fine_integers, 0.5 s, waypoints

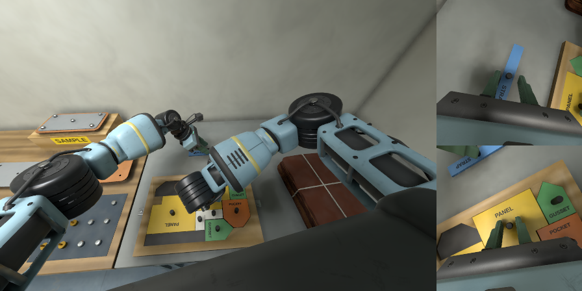R 425 -45 34, 43 -19 -88, -41 -91 0, 27. L 617 -72 39, 0 -59 -81, -100 0 1, 38. Base. Head -14 48. Camera 176 -19 541, 65 -16 -74, -24 -97 0
42527,-4498,3385,28870,-6138,7179,2697,61662,-7170,3888,18612,-18596,5982,3829,0,0,0,-2431,8372

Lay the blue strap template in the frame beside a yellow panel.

42513,-4502,3404,28851,-6129,7178,2697,61660,-8101,2757,18674,-18522,6041,3029,6,0,1,-2425,8355
